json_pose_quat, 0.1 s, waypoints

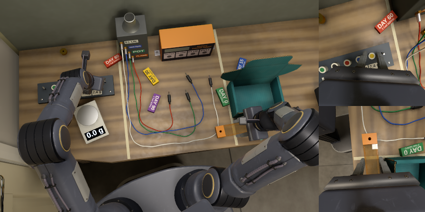R 232 -363 866, 14 33 -93, 98 -16 9, 42. L 573 83 874, 30 -19 -94, -53 -85 0, 29. Base. Camera 109 -14 1965, 26 -9 -96, -32 -95 0
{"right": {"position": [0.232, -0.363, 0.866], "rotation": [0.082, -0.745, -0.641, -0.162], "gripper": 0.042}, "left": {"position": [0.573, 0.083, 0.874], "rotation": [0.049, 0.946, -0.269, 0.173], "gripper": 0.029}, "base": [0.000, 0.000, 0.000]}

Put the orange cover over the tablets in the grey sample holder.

{"right": {"position": [0.222, -0.358, 0.922], "rotation": [0.082, -0.743, -0.645, -0.162], "gripper": 0.035}, "left": {"position": [0.556, 0.110, 0.914], "rotation": [0.051, 0.945, -0.273, 0.174], "gripper": 0.046}, "base": [0.001, 0.000, 0.001]}
